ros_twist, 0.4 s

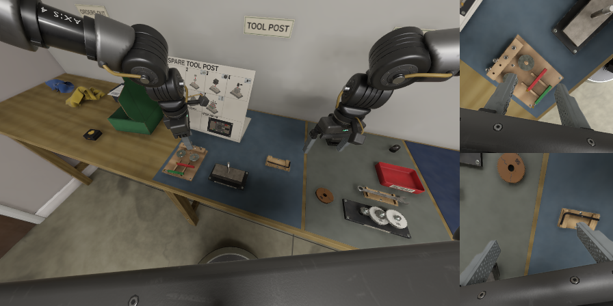R 440 -350 159, 0 0 -100, 1 100 0, 110. L 514 111 163, 7 -7 -100, -99 -12 -6, 56. Base. Head -4 51. Camera 126 -6 559, 62 -5 -78, -8 -100 0

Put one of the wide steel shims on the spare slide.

right_twist: {linear: {x: 0.000, y: 0.000, z: 0.000}, angular: {x: 0.00, y: 0.00, z: 0.00}}
right_gripper: {position: 0.110}
left_twist: {linear: {x: 0.054, y: 0.020, z: -0.184}, angular: {x: -0.17, y: 0.06, z: 1.32}}
left_gripper: {position: 0.056}
cmd_vel: {linear: {x: 0.000, y: 0.000}, angular: {z: 0.000}}
head: {pan: 0.00, tilt: 0.00}
